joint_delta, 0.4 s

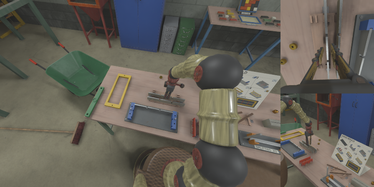R joints -14 20 31 90 0 38 -80, 584 142 60, 0 0 -100, -100 -7 0, 28. Torso joints 255. Base. Camera 45 214 872, 51 16 -85, 30 -95 0

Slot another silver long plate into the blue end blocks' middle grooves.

R499510510500500476501480 B500500500
